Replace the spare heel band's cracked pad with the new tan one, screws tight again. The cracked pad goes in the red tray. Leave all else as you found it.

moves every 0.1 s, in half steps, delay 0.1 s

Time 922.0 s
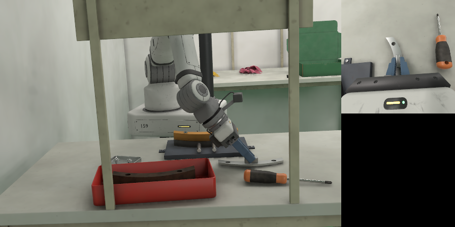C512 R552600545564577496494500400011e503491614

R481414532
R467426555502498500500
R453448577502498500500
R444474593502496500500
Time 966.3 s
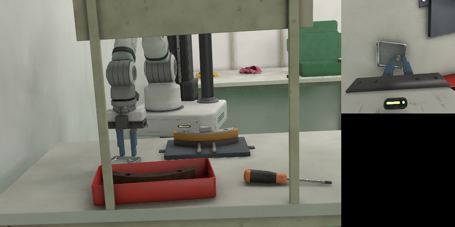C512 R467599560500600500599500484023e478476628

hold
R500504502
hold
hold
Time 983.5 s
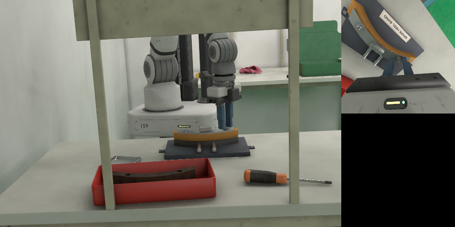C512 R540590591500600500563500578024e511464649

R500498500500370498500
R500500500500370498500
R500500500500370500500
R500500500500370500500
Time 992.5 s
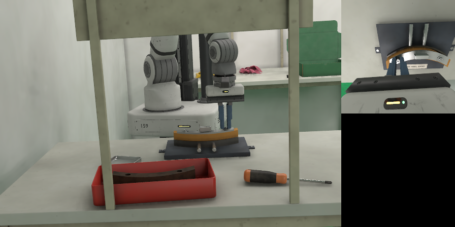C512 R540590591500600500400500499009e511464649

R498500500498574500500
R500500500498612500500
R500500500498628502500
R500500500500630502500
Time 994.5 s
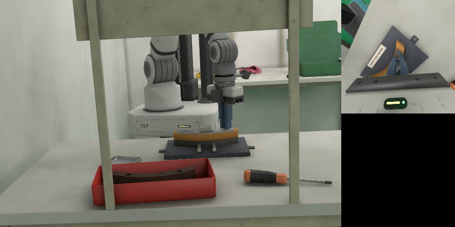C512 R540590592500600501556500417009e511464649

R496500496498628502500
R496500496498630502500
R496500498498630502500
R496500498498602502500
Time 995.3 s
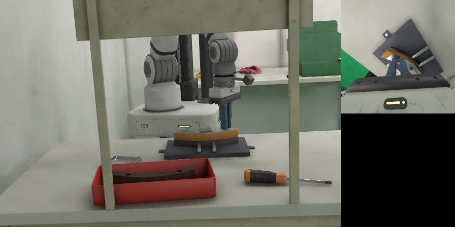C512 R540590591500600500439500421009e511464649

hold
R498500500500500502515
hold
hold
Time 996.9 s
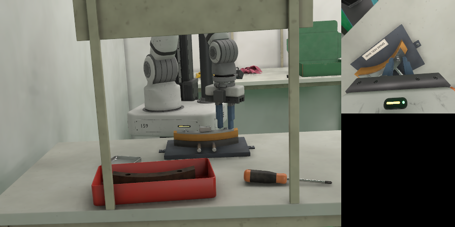C512 R540590591500600500590500456024e511464649

R500498500502370498500
R500498500502370500500
R500500500500372500500
R500500500500372500500
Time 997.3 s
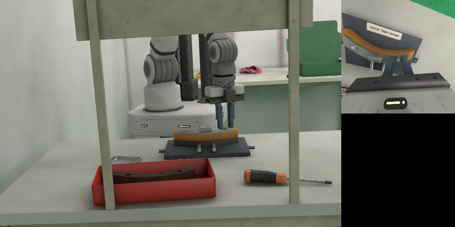C512 R540590591500600500590500543024e511464649

R500500500500370500500
R500500500500370500500
R500500500502370498500
R498498500502370498500
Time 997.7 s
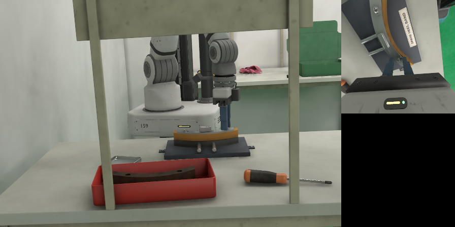C512 R540590591500600500523500597024e511464649

R500500500500370500500
R500500502500372500500
R500500502500372500500
R500500500500378498500
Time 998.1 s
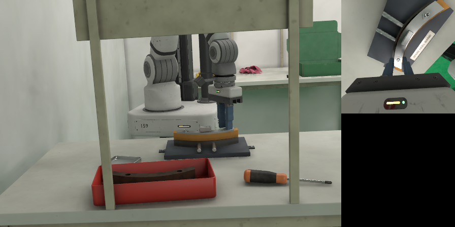C512 R540590591500600500439500579024e511464649

R500500500500420498500
R500498500500466500500
hold
hold
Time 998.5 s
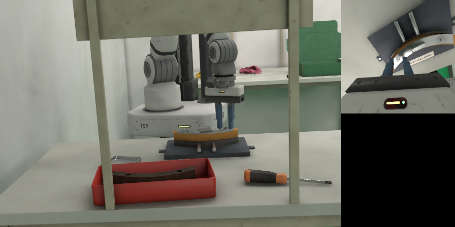C512 R540590591500600500409500542024e511464649

hold
R500500500500500500476
hold
hold
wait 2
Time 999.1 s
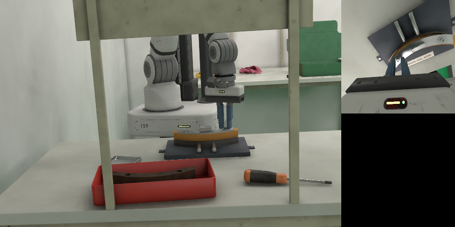C512 R540590591500600500409500542010e511464649

hold
R500500500500528500500
R500500500500576500500
R500500500500612500500
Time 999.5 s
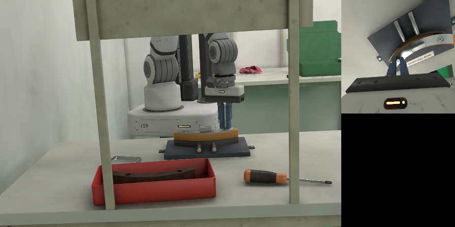C512 R540590591500600500412500548009e511464649

R500500500500626500500
R500500500500630502500
R502500498500630502500
R502500498500630502500
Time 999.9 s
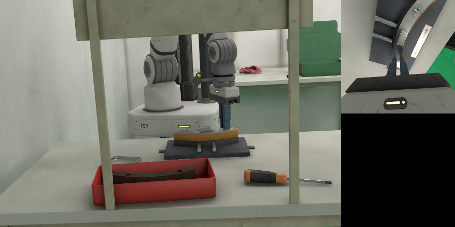C512 R540590591500600500475500597009e511464649

R502500498498630500500
R502500498498630500500
R502500496498630500500
R502500496498630500500
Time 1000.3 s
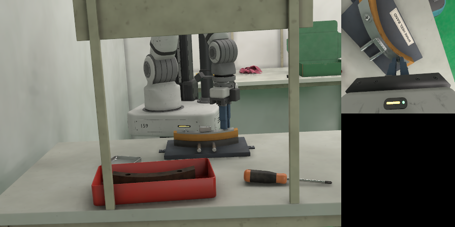C512 R540590592500600500560500580009e511464649

R500500496498628502500
R500500496498628502500
R500500496498630502500
R500500496498630502500
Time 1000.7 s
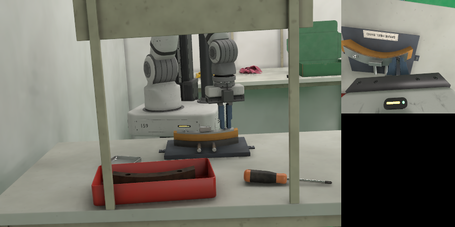C512 R540590592500600501600500504009e511464649

R498500496498630502500
R498500496498630502500
R498500496498630502500
R498500496498630502500
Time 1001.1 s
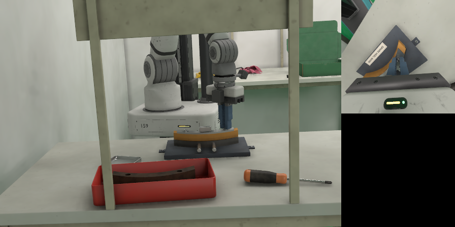C512 R540590592500600501565501424009e511464649

R498500496498630502500
R498500498498630502500
R500500498498630500500
R500500498498602500500
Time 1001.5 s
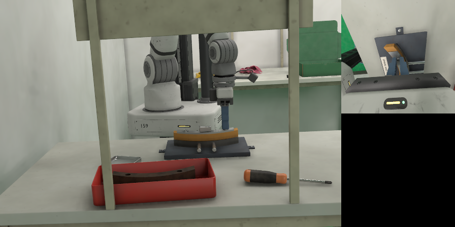C512 R540590592500600501481501402009e511464649

R500500496498556500500
hold
hold
hold
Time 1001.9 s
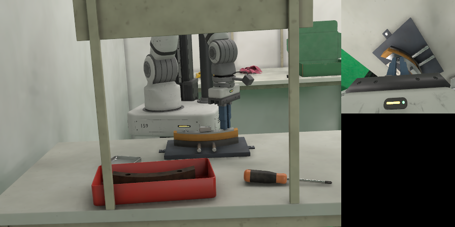C512 R540590592500600500439500421009e511464649

R500500496500500500540
R500500496498500500540
R500500496498500500540
R500500498500498500540
R500500500500498500537
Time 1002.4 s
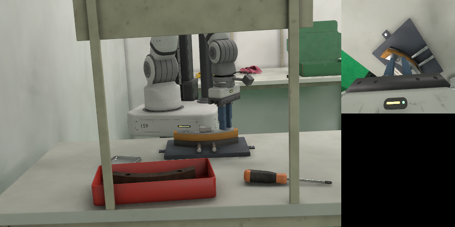C512 R540590591500600500439500421024e511464649

hold
hold
hold
hold
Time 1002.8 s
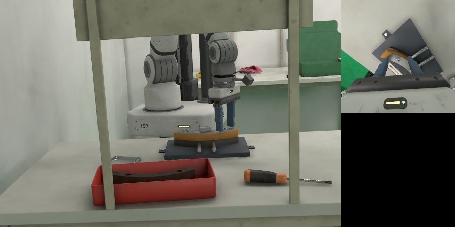C512 R540590591500600500439500421056e511464649

hold
R500488498
R501466490502500498500
R503460464501500492500
R505476425502496482500
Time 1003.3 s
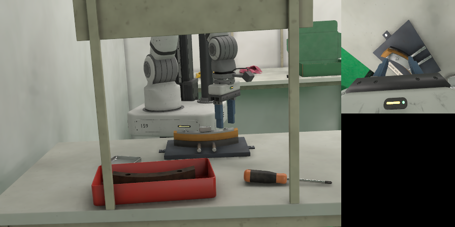C512 R540586590501600501439501421056e510463650

R509496393502492476500
R509506379500490472500
R509504381495488470500
R509502381491486469500
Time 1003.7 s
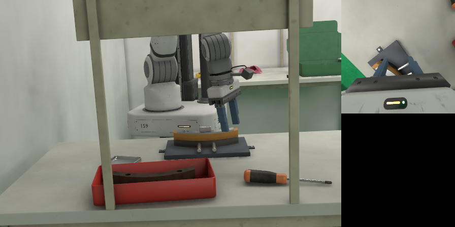C512 R542585569517598502444511418056e508469640

R509504379487484467500
R509504379485484467500
R509502379481482468500
R511500377475482468500
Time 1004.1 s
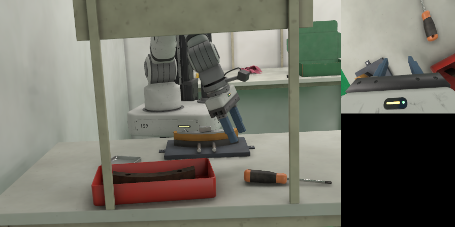C512 R544585545539592498457516411056e505480625

R511502379471482468500
R510502383469482471500
R508506405472484476500
R506516437478490484500
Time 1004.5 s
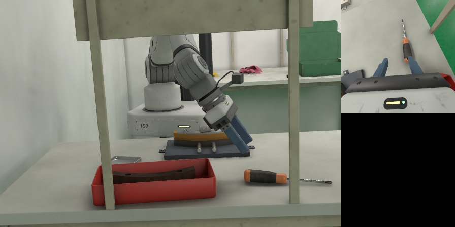C512 R546586521558581488472506404056e501494612

R505520467487496491500
hold
hold
R500498502500500500500
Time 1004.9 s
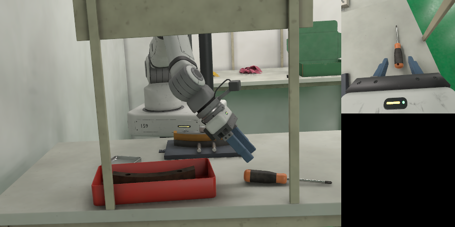C512 R547589515562576484475500403056e500502607

hold
hold
R510516497500500500494
R520532496
R524542494
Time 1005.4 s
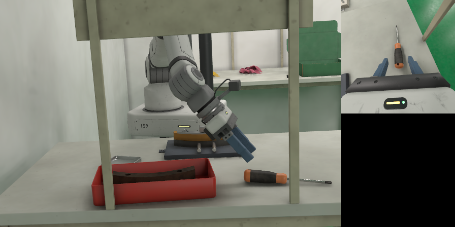C512 R548589515563576484475500403056e500502607

R520538496
R518536496
R516534497
R514534497
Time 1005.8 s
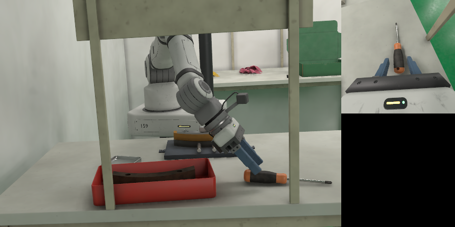C512 R552597514562576484475500403050e502508604

R510528497
R506518499
hold
hold
